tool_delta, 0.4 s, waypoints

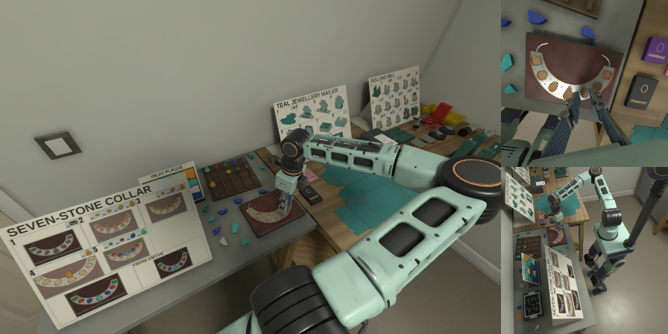R 128 642 484, 1 100 1, 58 -1 82, 22. Base. Head -29 43. Camera 1557, 0 68 73, 100 0 0

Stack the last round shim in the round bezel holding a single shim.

R658522483500501533504 B500500500
